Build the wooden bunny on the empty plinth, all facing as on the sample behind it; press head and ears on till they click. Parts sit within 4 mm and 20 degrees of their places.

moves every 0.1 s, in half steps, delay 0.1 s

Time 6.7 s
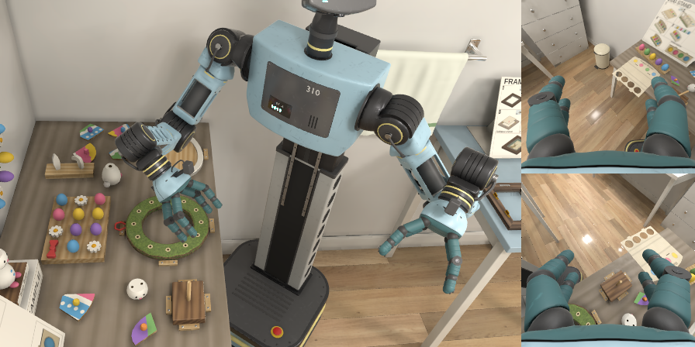C543 R493710430568561460456491411090t519447631i519553632m481553632r481447632e470717513 L598677382453557433418499557112t519566631i519434631m481434631r481566631e647709454

R415550604511510511500t500504500i500497500m500497500r500503500
R414550606511510511500i500497499m500497499r500503499
R414550606511510511500t500509499i500487499m500487499r500513499
R415550604513510511500t500525497i500463494m500463494r500537494e473474614
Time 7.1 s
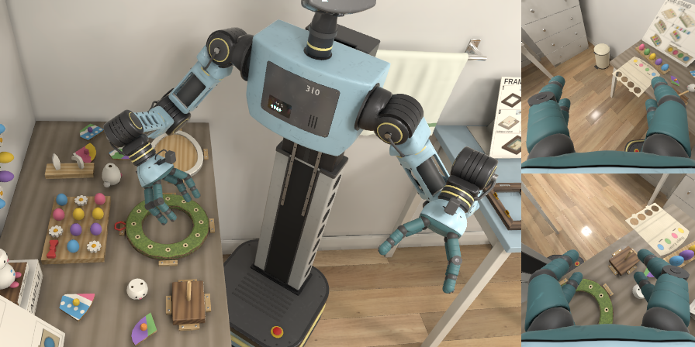C543 R479719446562567459451493413079t519453632i519548632m481548632r481452632e464718531 L598677383453557433418499557112t519566631i519434631m481434631r481566631e647709454

R417550605513510511500t500498500i500502500m500502500r500498500e476468611
R415548604513510511500t500490500
R414548606513510511500
R414548606513510511500i500511499m500511499r500489499
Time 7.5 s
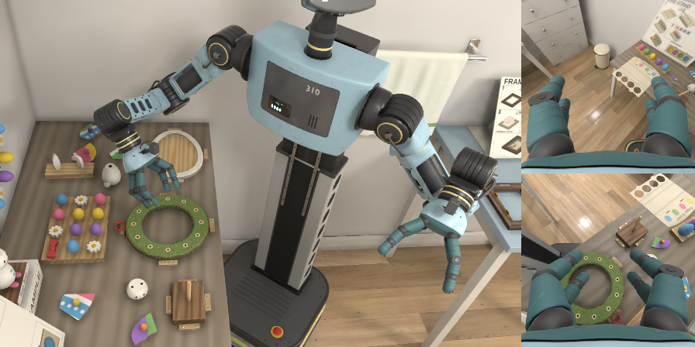C543 R465727463556573460446496416069t519456632i519541632m481541632r481459632e461714549 L598677383453557433418499557112t519566631i519434631m481434631r481566631e647709454

R415550604513510511500
R415550604513510511500
R415550604513510511500
R414550606513510511500
